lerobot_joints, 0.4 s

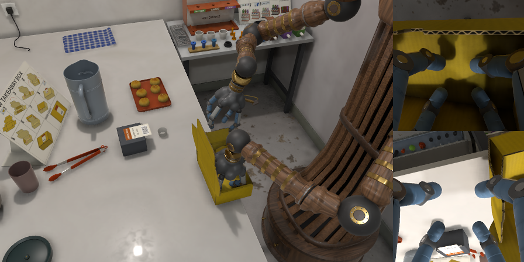R joints 63 56 -102 132 38 -95 32, 569 -186 883, 36 1 -93, 79 54 30, 71, tips 0 -46 179, 45 -1 179, 0 45 178, -45 0 179. L joints 42 52 -95 103 55 -82 16, 609 32 776, 5 -22 -97, -70 69 -19, 53, tips 0 35 177, 38 0 179, 0 -38 179, -40 3 179. Torso joints 347. Base. Camera 919 798 1836, -18 -70 -69, -97 25 0
{"right_j1.pos": 63.0, "right_j2.pos": 56.5, "right_j3.pos": -101.9, "right_j4.pos": 131.6, "right_j5.pos": 37.8, "right_j6.pos": -95.1, "right_j7.pos": 32.4, "right_grip.pos": 36, "right_thumb_x.pos": 0.0, "right_thumb_y.pos": -45.5, "right_thumb_z.pos": 179.0, "right_index_x.pos": 45.2, "right_index_y.pos": -1.0, "right_index_z.pos": 178.7, "right_middle_x.pos": 0.1, "right_middle_y.pos": 44.9, "right_middle_z.pos": 178.4, "right_ring_x.pos": -44.7, "right_ring_y.pos": 0.4, "right_ring_z.pos": 178.7, "left_j1.pos": 41.8, "left_j2.pos": 51.7, "left_j3.pos": -94.8, "left_j4.pos": 103.3, "left_j5.pos": 55.0, "left_j6.pos": -81.9, "left_j7.pos": 16.2, "left_grip.pos": 27, "left_thumb_x.pos": 0.0, "left_thumb_y.pos": 35.1, "left_thumb_z.pos": 177.0, "left_index_x.pos": 38.1, "left_index_y.pos": 0.1, "left_index_z.pos": 179.0, "left_middle_x.pos": 0.1, "left_middle_y.pos": -38.0, "left_middle_z.pos": 179.0, "left_ring_x.pos": -39.8, "left_ring_y.pos": 2.9, "left_ring_z.pos": 178.6, "t1.pos": 347.4, "forward.pos": 0.0, "left.pos": 0.0, "turn_left.pos": 0.0}

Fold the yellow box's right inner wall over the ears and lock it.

{"right_j1.pos": 52.1, "right_j2.pos": 59.5, "right_j3.pos": -93.3, "right_j4.pos": 120.6, "right_j5.pos": 55.7, "right_j6.pos": -99.7, "right_j7.pos": 24.3, "right_grip.pos": 36, "right_thumb_x.pos": 0.0, "right_thumb_y.pos": -45.7, "right_thumb_z.pos": 179.0, "right_index_x.pos": 43.6, "right_index_y.pos": 2.4, "right_index_z.pos": 178.2, "right_middle_x.pos": 0.0, "right_middle_y.pos": 45.2, "right_middle_z.pos": 178.5, "right_ring_x.pos": -44.9, "right_ring_y.pos": 0.0, "right_ring_z.pos": 178.8, "left_j1.pos": 43.1, "left_j2.pos": 50.3, "left_j3.pos": -95.9, "left_j4.pos": 102.2, "left_j5.pos": 54.9, "left_j6.pos": -79.6, "left_j7.pos": 14.3, "left_grip.pos": 44, "left_thumb_x.pos": 0.0, "left_thumb_y.pos": 68.0, "left_thumb_z.pos": 184.8, "left_index_x.pos": 37.7, "left_index_y.pos": 0.0, "left_index_z.pos": 178.9, "left_middle_x.pos": 0.1, "left_middle_y.pos": -37.7, "left_middle_z.pos": 179.0, "left_ring_x.pos": -58.3, "left_ring_y.pos": -4.3, "left_ring_z.pos": 184.8, "t1.pos": 345.4, "forward.pos": 0.0, "left.pos": 0.0, "turn_left.pos": 0.0}
